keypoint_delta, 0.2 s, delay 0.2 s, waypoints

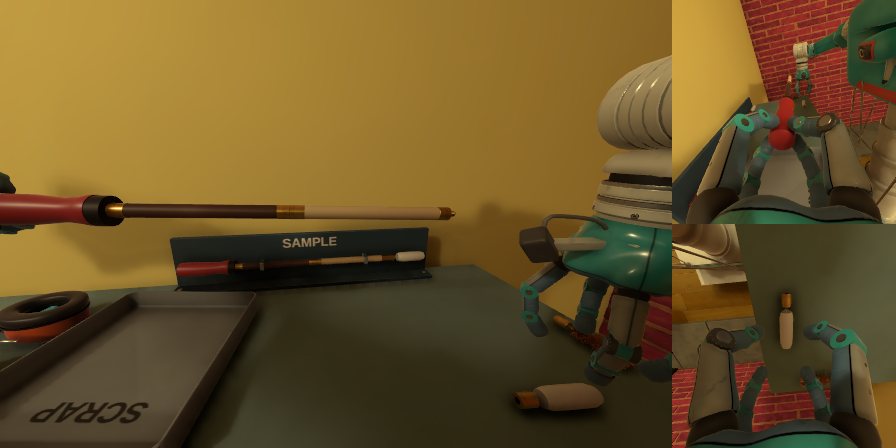R 249 167 183, -1 100 5, 66 -3 75, 60, tips 0 -37 123, 37 0 123, 0 37 123, -36 0 123. L -307 33 196, 99 -3 14, 10 -55 -83, 21, tips 0 14 120, 16 0 122, 0 -20 123, -18 0 122. Base. Camera 1093, 0 24 97, 100 0 0

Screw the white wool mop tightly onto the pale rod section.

R500500499496499498502499505t500500500i500500499m500500500r500500500 L499500500498505513501492487t498481489i466491471m493545457r542493460
